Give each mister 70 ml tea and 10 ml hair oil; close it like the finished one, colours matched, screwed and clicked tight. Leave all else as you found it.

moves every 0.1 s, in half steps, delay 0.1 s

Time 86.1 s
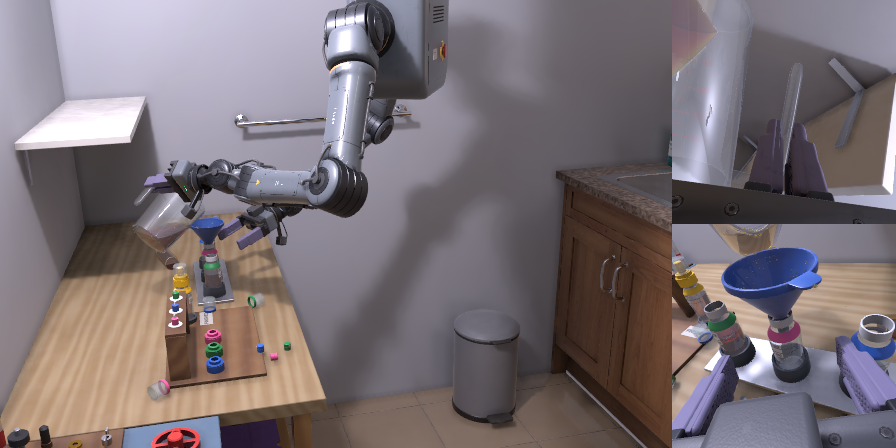C517 R417644692427531439436500577094e521582772 L379594655408516537467418454009e493577572

hold
hold
hold
hold
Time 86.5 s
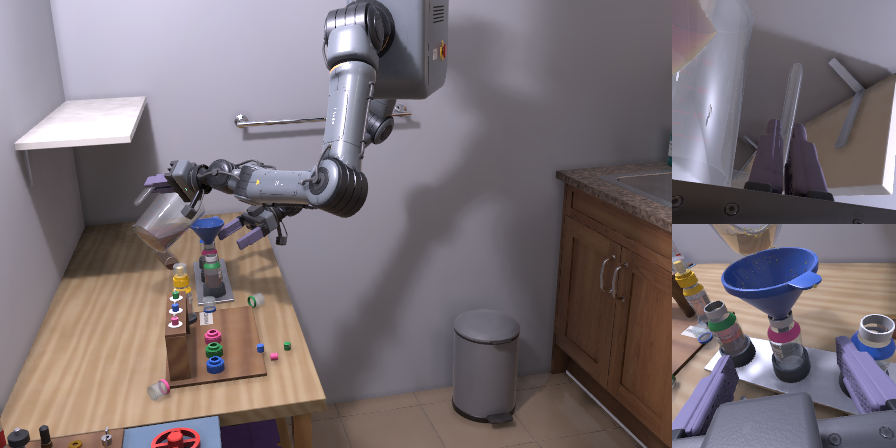C517 R417644692427531439436500577094e521582772 L379594655408516537467418454009e493577572

hold
hold
hold
hold
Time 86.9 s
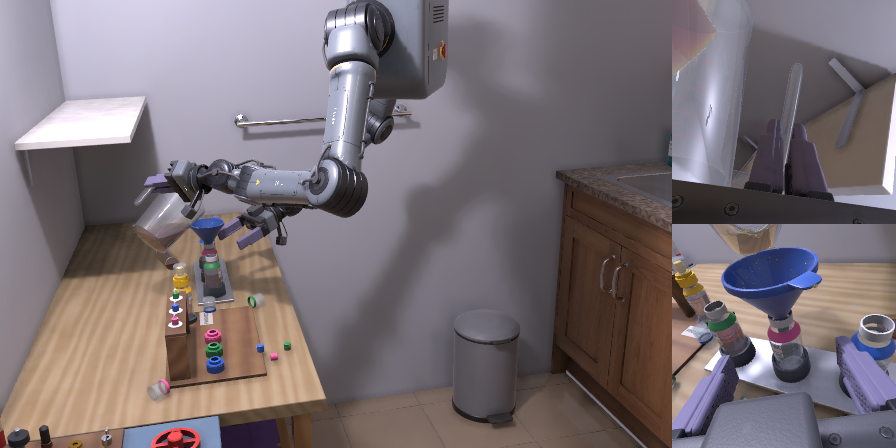C517 R417644692427531439436500577094e521582772 L379594655408516537467418454009e493577572

hold
hold
hold
hold
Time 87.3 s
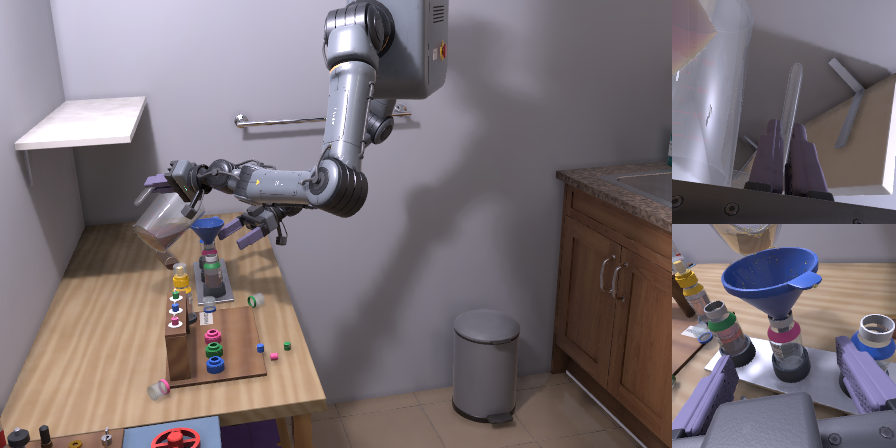C517 R417644692427531439436500577094e521582772 L379594655408516537467418454009e493577572

hold
hold
hold
hold
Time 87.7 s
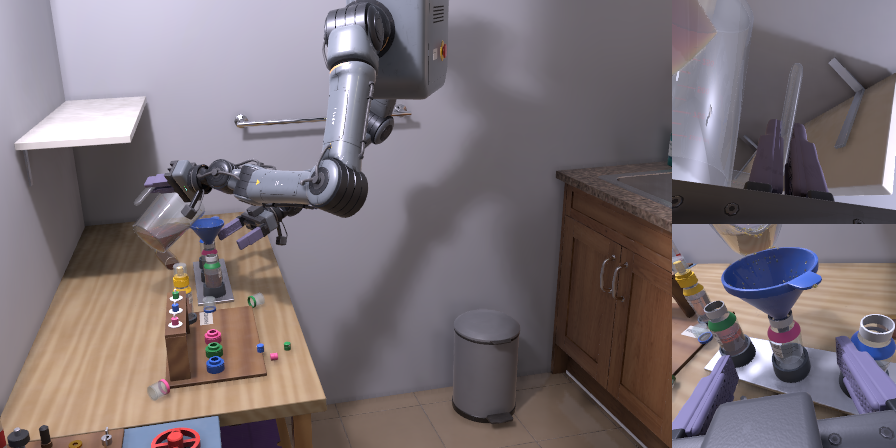C517 R417644692427531439436500577094e521582772 L379594655408516537467418454009e493577572

hold
hold
hold
hold
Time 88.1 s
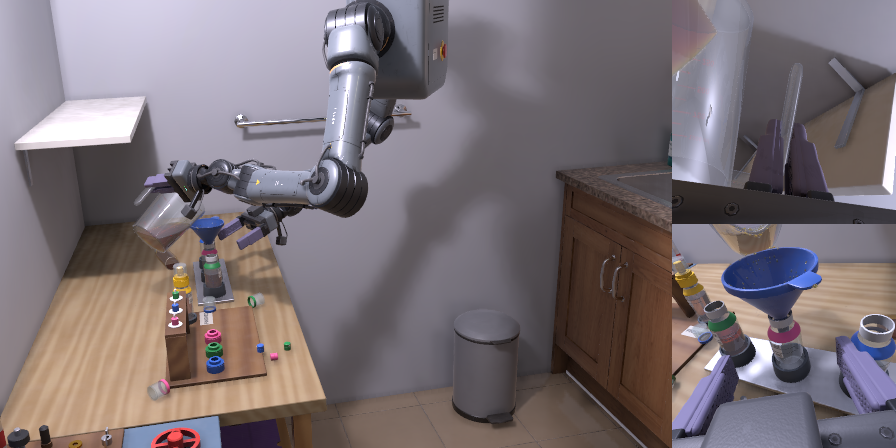C517 R417644692427531439436500577094e521582772 L379594655408516537467418454009e493577572

hold
hold
hold
hold
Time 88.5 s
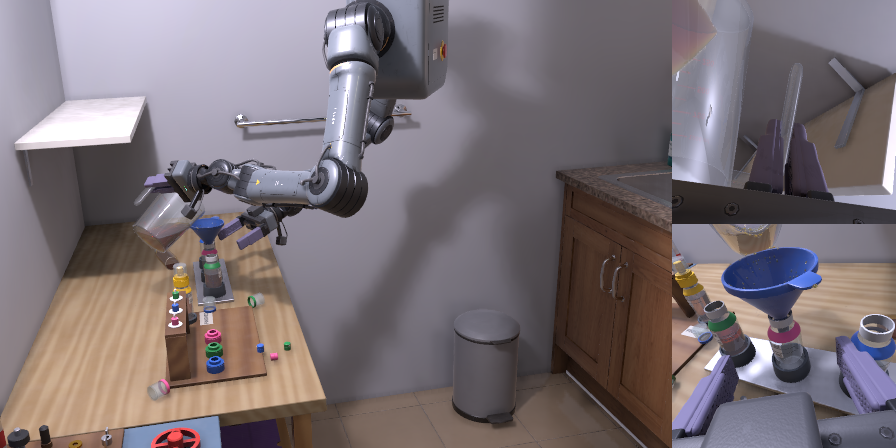C517 R417644692427531439436500577094e521582772 L379594655408516537467418454009e493577572

hold
hold
hold
hold
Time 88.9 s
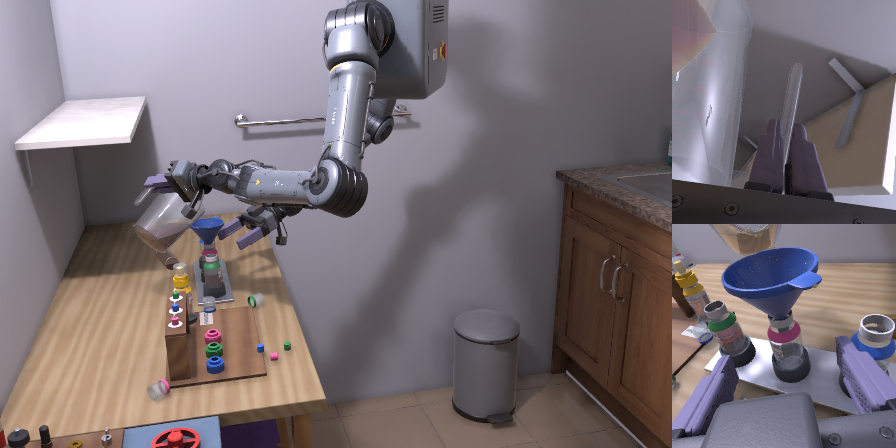C517 R417644692427531439436500577094e521582772 L379594655408516537467418454009e493577572

hold
hold
hold
hold
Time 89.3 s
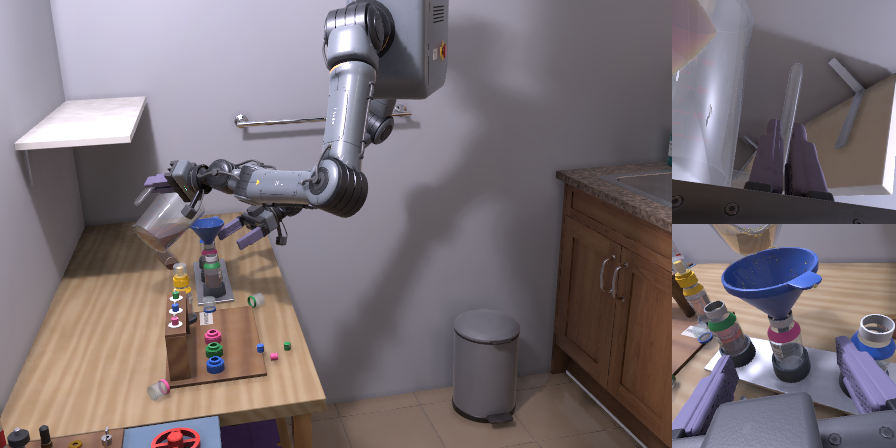C517 R417644692427531439436500577094e521582772 L379594655408516537467418454009e493577572

hold
hold
hold
hold
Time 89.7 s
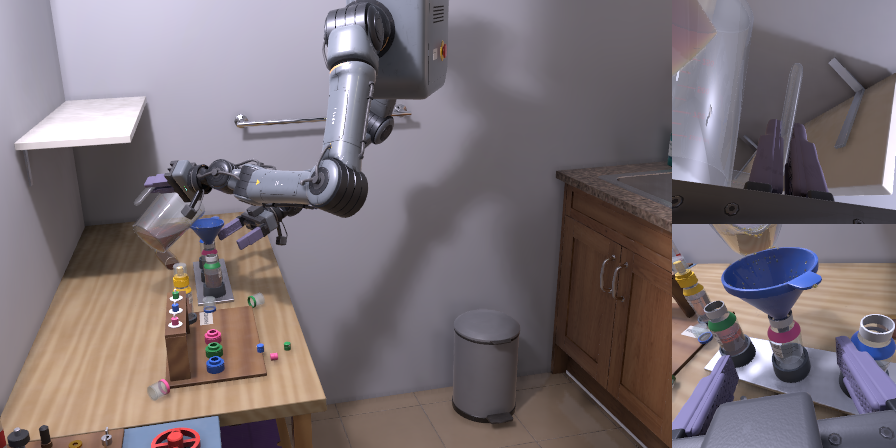C517 R417644692427531439436500577094e521582772 L379594655408516537467418454009e493577572

hold
hold
hold
hold
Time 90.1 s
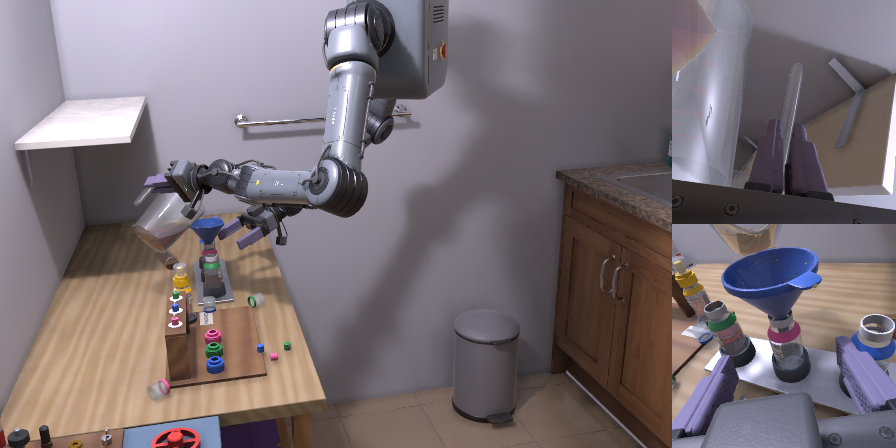C517 R417644692427531439436500577094e521582772 L379594655408516537467418454009e493577572

hold
hold
hold
hold
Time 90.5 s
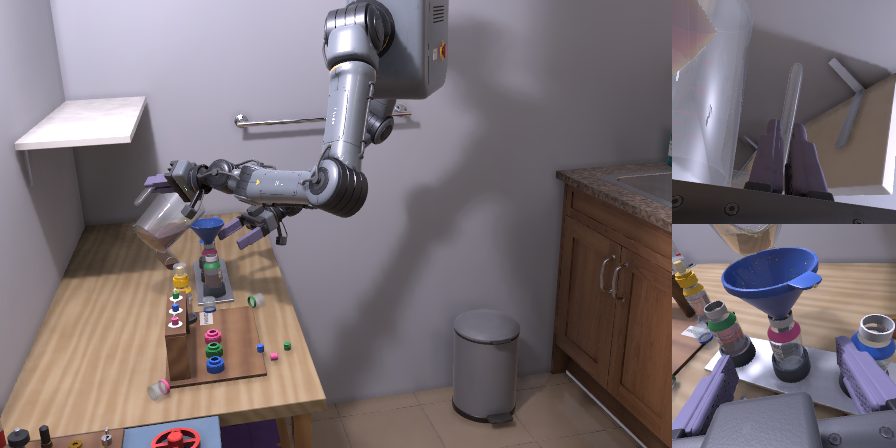C517 R417644692427531439436500577094e521582772 L379594655408516537467418454009e493577572

hold
hold
L501498502498500501500
hold
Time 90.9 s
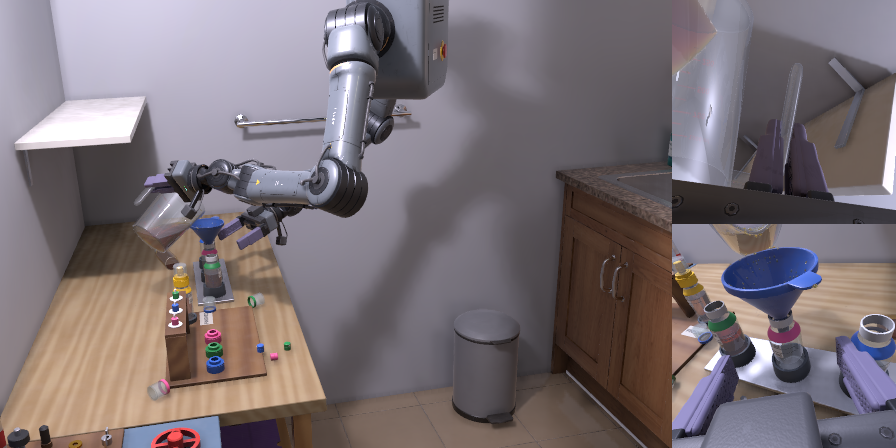C517 R417644692427531439436500577094e521582772 L379594655408516537467418454009e493577572

L502498503498500504500
L503498505497500506500
L506498506494500506500
L507496508494500506500
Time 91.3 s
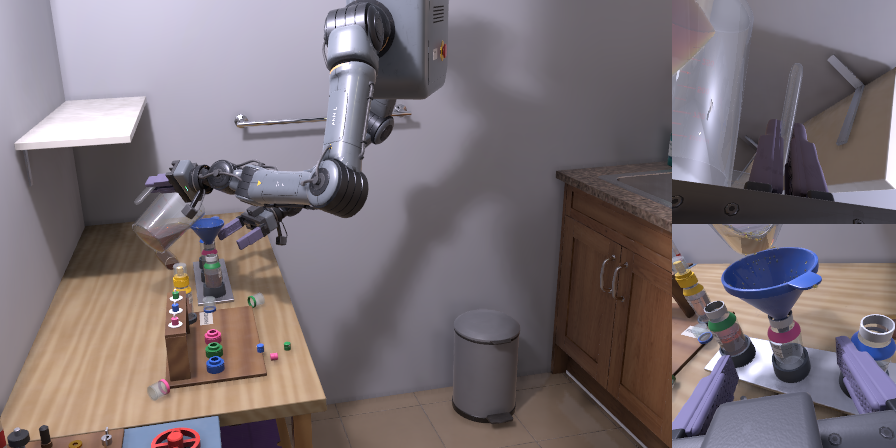C517 R417644692427531439436500577094e521582772 L379593656408514536469416456009e493577573

L507492508494500506500
L504490507496500505500
L503492505498500504500
L502494503
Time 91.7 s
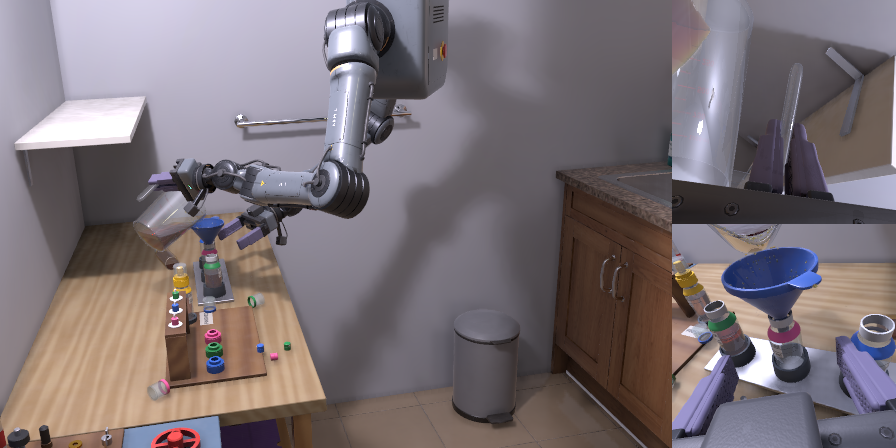C517 R417644692427531439436500577094e521582772 L381592657407513535473412461009e494578575

L501496502498500501500
L501496502
hold
hold
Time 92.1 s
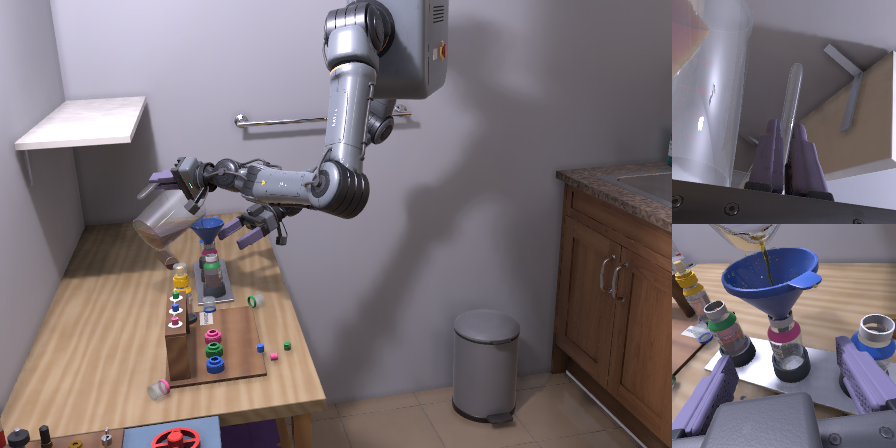C517 R417644692427531439436500577094e521582772 L381592658407512535474412462009e494578575

L500498500499500503500
hold
hold
hold
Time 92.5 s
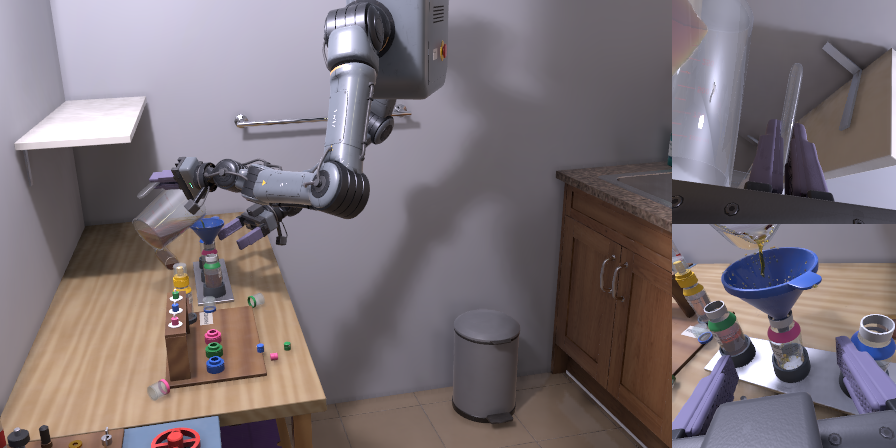C517 R417644692427531439436500577094e521582772 L381592658407512535475411462009e494578575

hold
hold
hold
L501496502
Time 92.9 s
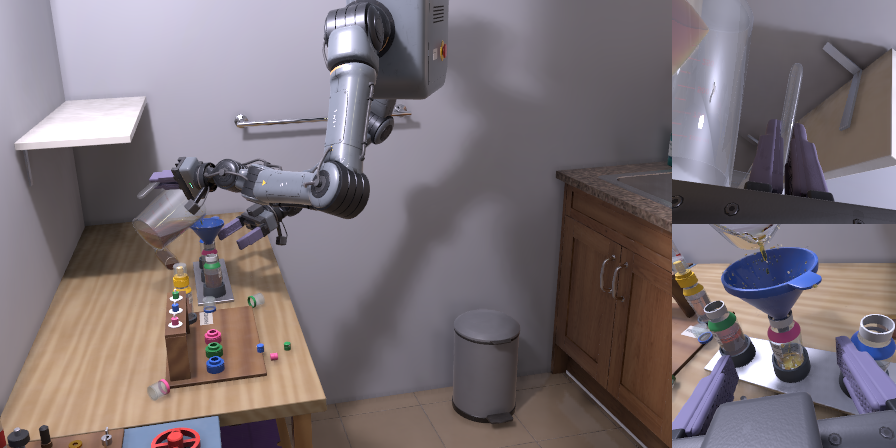C517 R417644692427531439436500577094e521582772 L381592658407512535474411462009e494578575

hold
hold
hold
hold
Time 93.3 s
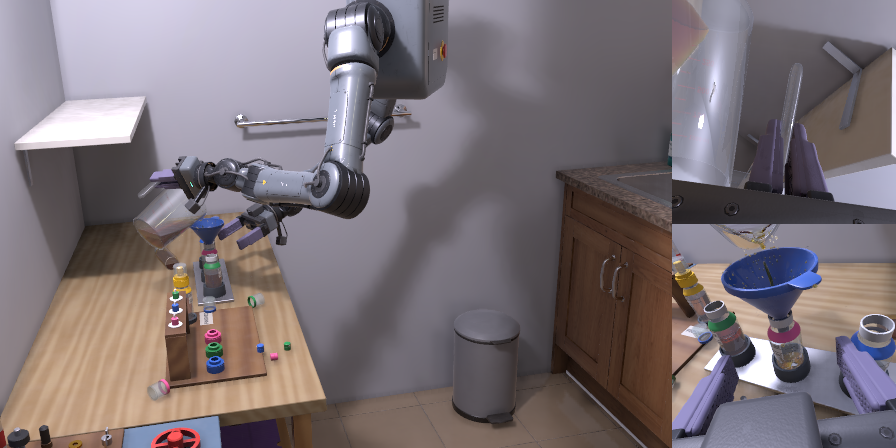C517 R417644692427531439436500577094e521582772 L381591658407512535474411462009e494578575

hold
hold
hold
L498498501498500501500
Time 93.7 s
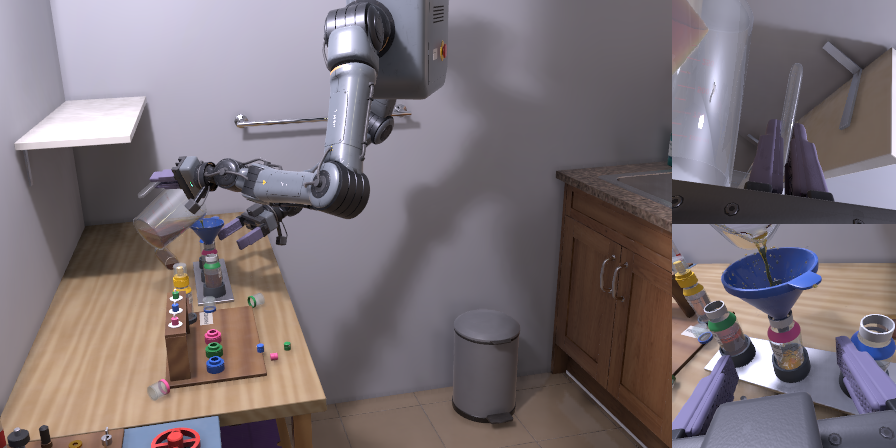C517 R417644692427531439436500577094e521582772 L381591658407512535474411462009e494578575

hold
L500498500
hold
L500496500
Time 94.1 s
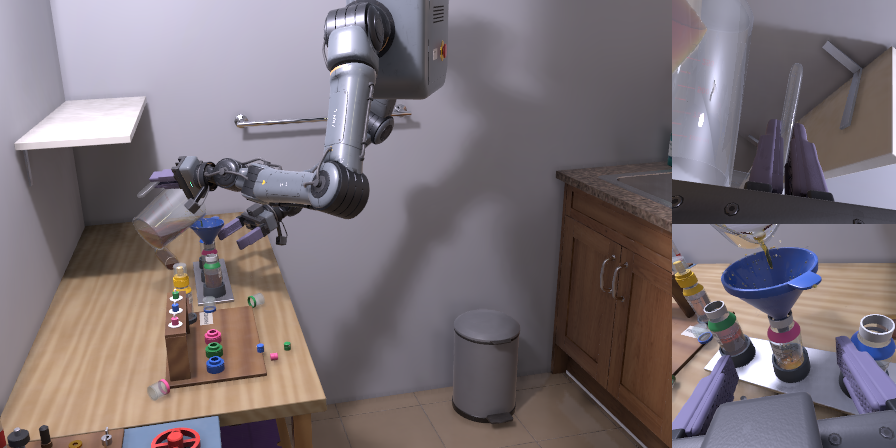C517 R417644692427531439436500577094e521582772 L381591658407512535475411463009e494578575

L500496500499500503500
hold
L500500500500500500500
hold
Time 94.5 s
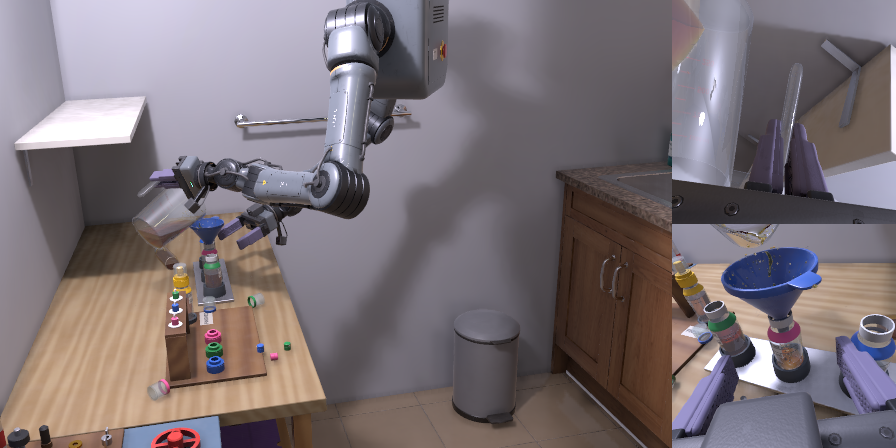C517 R417644692427531439436500577094e521582772 L381591658407511535476410463009e494578575

hold
hold
hold
hold
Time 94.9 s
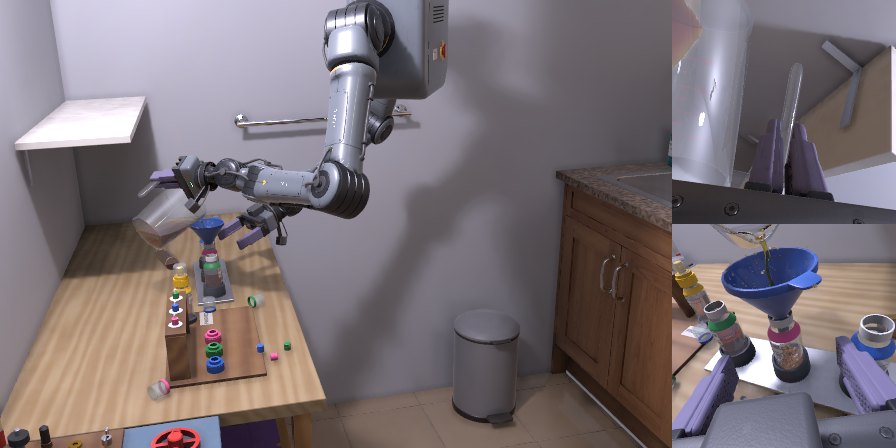C517 R417644692427531439436500577094e521582772 L381591658407511535475410463009e494578575

hold
L500498500
L501498502
L501496502498500501500
